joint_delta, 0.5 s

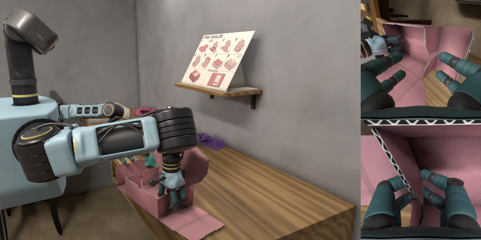R joints 102 26 -119 101 96 -65 -29, 443 -82 14, 1 -1 -100, -17 98 -1, 0, tips 18 -8 127, 19 5 127, -19 6 127, -19 -8 128. L joints 44 74 -48 131 101 -60 -33, 383 133 123, 11 -65 -75, -14 74 -66, 54, tips 19 35 118, 19 -35 118, -19 -35 118, -19 35 117. Torso joints 632. Base. Camera 42 -861 528, 47 85 -24, 87 -49 0

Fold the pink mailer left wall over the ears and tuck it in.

R485495492490491514498500t500511496i500484492m500485492r500518492 L455606527508598551387499t500500501i500500500m500500500r500501500 T499 B500500500
